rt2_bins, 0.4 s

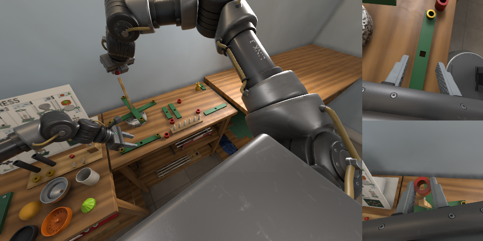R 714 -84 324, 73 14 -67, 19 -98 0, 27. L 513 -6 56, -4 -58 -82, -100 7 0, 52. Camera 115 -42 591, 54 -35 -76, -54 -84 0

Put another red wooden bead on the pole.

0 114 131 124 128 128 128 213 128 128 128 128 128 128 135
